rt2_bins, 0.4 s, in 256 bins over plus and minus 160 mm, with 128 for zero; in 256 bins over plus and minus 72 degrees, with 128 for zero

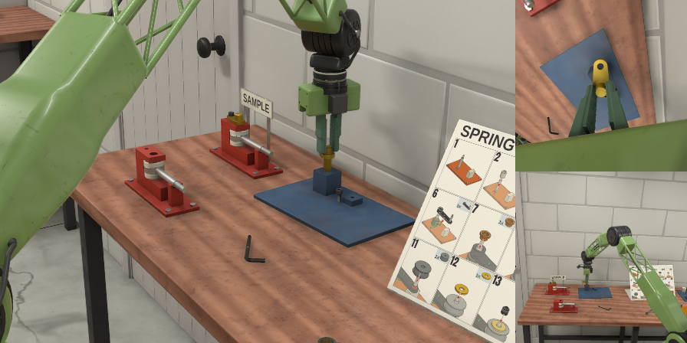R 1013 -104 89, 0 0 -100, 73 -68 0, 17. Base. Camera -493 -606 666, 86 37 -36, 40 -92 0

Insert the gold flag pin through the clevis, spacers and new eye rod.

0 121 148 175 128 128 131 232 128 128 128
